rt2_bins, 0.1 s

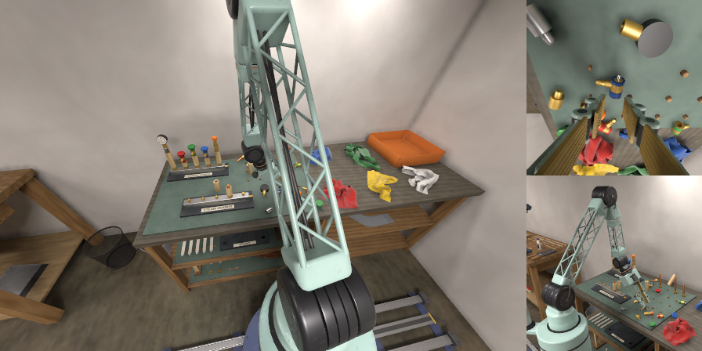R 442 -425 77, -19 -49 -85, 80 -58 15, 35. Base. Head -45 41. Camera 38 150 766, 53 -53 -66, -71 -70 0

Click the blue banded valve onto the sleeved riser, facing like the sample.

0 130 132 131 124 137 128 171 128 128 128 128 128
